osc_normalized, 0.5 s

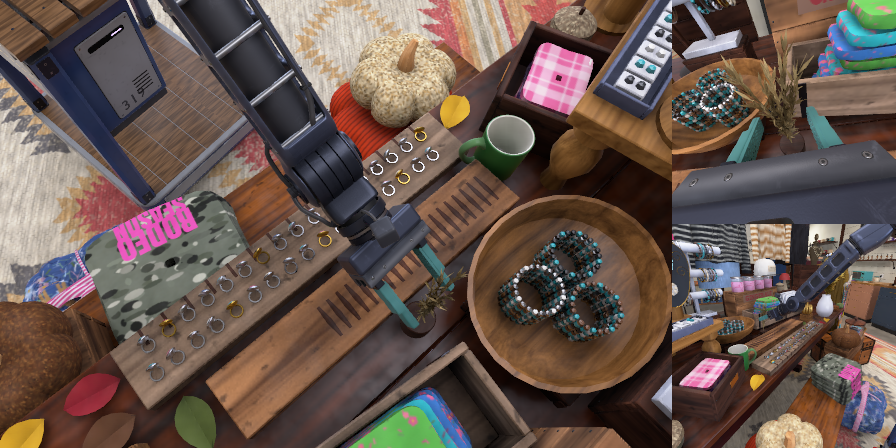R 1149 -190 128, 88 -9 -47, -10 -99 0, 61. Camera 1151 -394 754, -24 31 -92, 77 64 1

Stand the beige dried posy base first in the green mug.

[0.043, -0.005, -0.028, 0.000, 0.000, 0.000, 0.40]
